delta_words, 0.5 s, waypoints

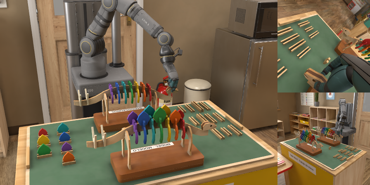R 147 504 1244, -7 97 23, 29 24 -93, 6, tips 13 27 104, 13 52 105, 5 38 54. Base. Camera 653, 0 39 92, 100 0 0

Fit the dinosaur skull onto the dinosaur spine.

R left 1 down 2 away 2 tipnear 8 tipright 2 close 6t501507498i501493498m500500500 B500500500
